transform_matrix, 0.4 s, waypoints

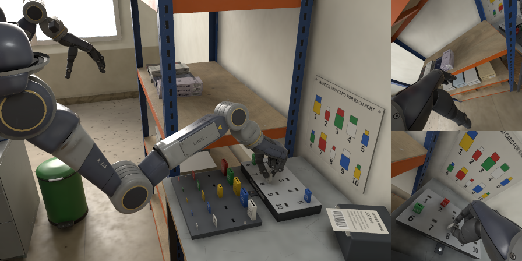R 657 -212 48, 6 -1 -100, 94 -35 6, 0, tips 15 37 123, 16 55 125, 7 45 63, -10 42 56, -22 41 51. L 325 355 260, 0 0 -100, -100 0 0, 96, tips 15 12 123, 21 -106 124, 4 -106 125, -13 -107 122, -28 -104 102. Base. Camera 66 -790 583, 46 77 -44, 85 -52 -2
right matrix: 0.345 0.937 0.058 0.657 0.939 -0.345 -0.011 -0.212 0.010 0.058 -0.998 0.048; gripper: 0.000; thumb: 0.015 0.037 0.123; index: 0.016 0.055 0.125; middle: 0.007 0.045 0.063; ring: -0.010 0.042 0.056; little: -0.022 0.041 0.051
left matrix: 0.000 -1.000 0.000 0.325 -1.000 0.000 -0.002 0.355 0.002 0.000 -1.000 0.260; gripper: 0.096; thumb: 0.015 0.012 0.123; index: 0.021 -0.106 0.124; middle: 0.004 -0.106 0.125; ring: -0.013 -0.107 0.122; little: -0.028 -0.104 0.102
base: 0.000 0.000 0.000

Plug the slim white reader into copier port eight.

right matrix: 0.345 0.938 0.045 0.657 0.939 -0.345 -0.010 -0.212 0.006 0.046 -0.999 0.036; thumb: 0.019 0.059 0.115; index: 0.021 0.033 0.115; middle: 0.007 0.045 0.062; ring: -0.011 0.043 0.056; little: -0.021 0.040 0.052
left matrix: 0.000 -1.000 -0.001 0.326 -1.000 0.000 -0.001 0.355 0.001 0.001 -1.000 0.259
